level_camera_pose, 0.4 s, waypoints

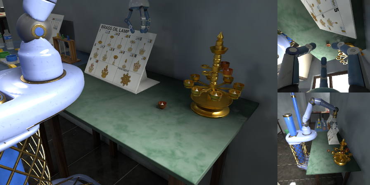R 4 206 1055, 4 97 -23, 97 -9 -24, 49, tips 0 -32 146, 28 17 146, -28 17 147. Base. Camera 500, 0 44 90, 100 0 0
R501551514504597477597491476049t500500500i500500500m500500500 B500500500

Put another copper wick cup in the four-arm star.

R474558534508598482595487473049i501500500m499500500
